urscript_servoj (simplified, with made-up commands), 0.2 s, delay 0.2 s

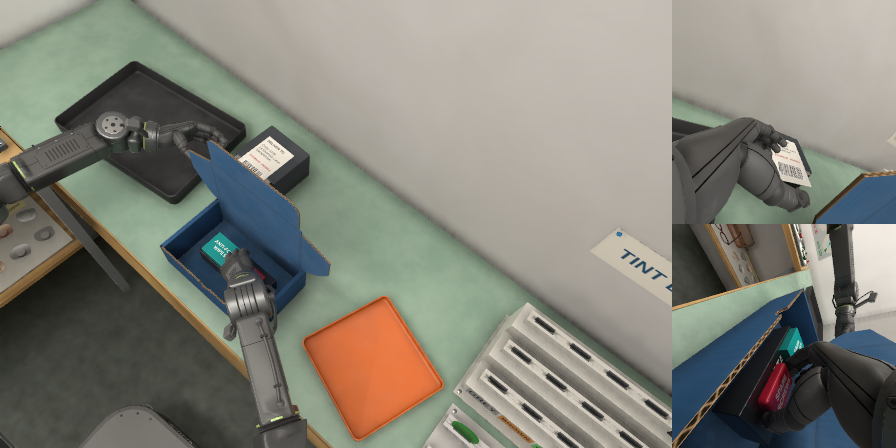R joints 60 41 -69 100 65 -49 -37, 568 -77 58, 47 -5 -88, 12 99 1, 56, tips 12 6 104, 17 75 105, 3 75 105, -11 70 102, -23 71 91. L joints 62 33 -58 51 135 -36 2, 717 153 143, 7 -96 -28, -100 -7 0, 60, tips 13 -3 105, 18 -76 105, 4 -76 105, -10 -76 102, -24 -78 90. Torso joints 806. Base. Camera 318 -401 981, 44 24 -87, 59 -81 7
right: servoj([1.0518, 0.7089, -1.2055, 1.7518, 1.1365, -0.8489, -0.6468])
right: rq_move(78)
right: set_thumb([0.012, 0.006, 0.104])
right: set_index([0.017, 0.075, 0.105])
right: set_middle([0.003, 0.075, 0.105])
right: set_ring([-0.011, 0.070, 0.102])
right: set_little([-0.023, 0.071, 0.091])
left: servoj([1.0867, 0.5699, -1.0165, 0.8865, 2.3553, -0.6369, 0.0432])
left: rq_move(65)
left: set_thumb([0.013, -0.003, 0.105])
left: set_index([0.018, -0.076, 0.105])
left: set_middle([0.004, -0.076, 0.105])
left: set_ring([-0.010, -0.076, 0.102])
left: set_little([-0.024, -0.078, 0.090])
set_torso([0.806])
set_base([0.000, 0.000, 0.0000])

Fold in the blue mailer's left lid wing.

right: servoj([1.0474, 0.6994, -1.2136, 1.7277, 1.1389, -0.8461, -0.6617])
right: rq_move(126)
right: set_thumb([0.013, 0.019, 0.104])
right: set_index([0.018, 0.067, 0.105])
right: set_middle([0.003, 0.071, 0.104])
right: set_little([-0.023, 0.071, 0.092])
left: servoj([1.0219, 0.6543, -1.0196, 1.0905, 2.3427, -0.6291, 0.0789])
left: rq_move(64)
left: set_middle([0.004, -0.075, 0.105])
set_base([0.000, 0.000, -0.0003])
